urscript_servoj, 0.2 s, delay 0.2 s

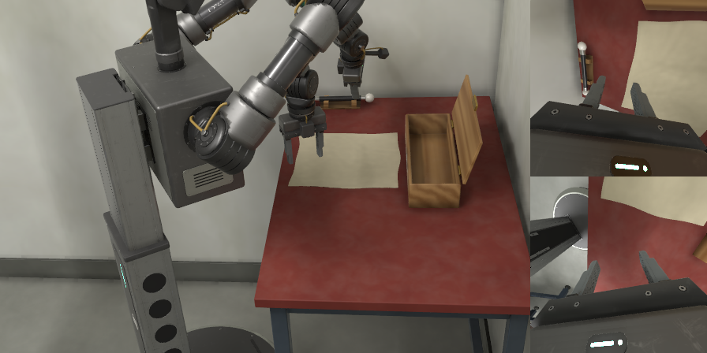R joints 133 1 -125 136 -38 10 -46, 336 -81 163, 0 0 -100, 99 -13 0, 70. L joints 118 -2 -131 83 -69 15 130, 622 144 175, 26 32 -91, -57 -71 -41, 46. Torso joints 741. Base. Camera -343 -1541 1190, 30 77 -56, 91 -41 -9
servoj([2.3261, 0.0146, -2.1822, 2.3824, -0.6596, 0.1733, -0.8033]) # right
rq_move(93) # right
servoj([2.0576, -0.0345, -2.2904, 1.4473, -1.2010, 0.2555, 2.2654]) # left
rq_move(149) # left
set_torso([0.741])
set_base([0.000, 0.000, 0.0000])

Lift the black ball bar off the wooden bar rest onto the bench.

servoj([2.3257, 0.0177, -2.1838, 2.3853, -0.6597, 0.1702, -0.8048]) # right
servoj([2.0566, -0.0393, -2.2902, 1.4432, -1.2027, 0.2572, 2.2660]) # left
set_base([0.000, 0.000, 0.1226])
